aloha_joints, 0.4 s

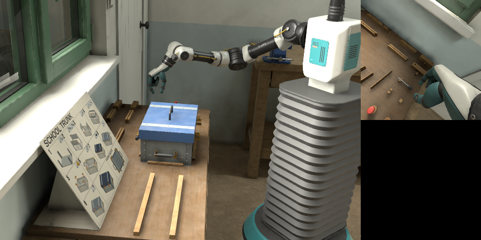R joints 22 54 78 47 -67 23, 502 -594 112, 3 17 -99, 87 -49 -6, 14, tips 15 26 124, 15 67 126, 7 44 74, -10 40 66, -22 38 59. Torso joints 311. Base. Camera 1562 1045 765, -55 -74 -38, -81 58 4
[0.387, 0.943, 1.361, 0.824, -1.166, 0.401, 0.15, 0.015, 0.026, 0.124, 0.015, 0.067, 0.126, 0.007, 0.044, 0.074, -0.010, 0.040, 0.066, -0.022, 0.038, 0.059, 0.311, 0.000, 0.000, 0.000]

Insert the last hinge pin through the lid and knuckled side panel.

[0.317, 0.908, 1.397, 0.710, -1.052, 0.665, 0.14, 0.015, 0.026, 0.124, 0.015, 0.067, 0.126, 0.007, 0.043, 0.073, -0.010, 0.041, 0.066, -0.021, 0.038, 0.059, 0.311, 0.000, 0.000, 0.000]
